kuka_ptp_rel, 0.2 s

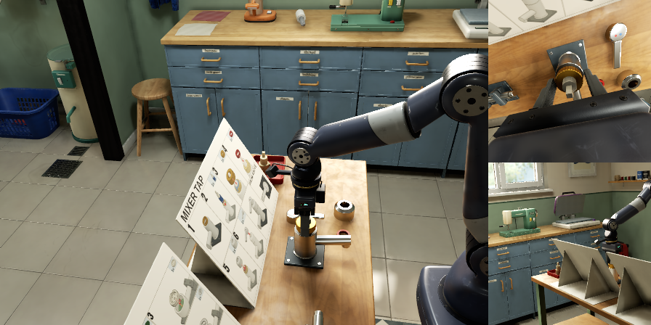R joints 19 25 92 0 65 167, 447 -130 909, -2 1 -100, -10 -100 0, 57. Torso joints 410. Camera 501 655 1649, 9 -81 -58, -100 -7 -6

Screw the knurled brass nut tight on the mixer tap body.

PTP_REL {A1 0.06, A2 0.13, A3 0.13, A4 -0.01, A5 -0.26, A6 -0.05}
GRIP(64.4)
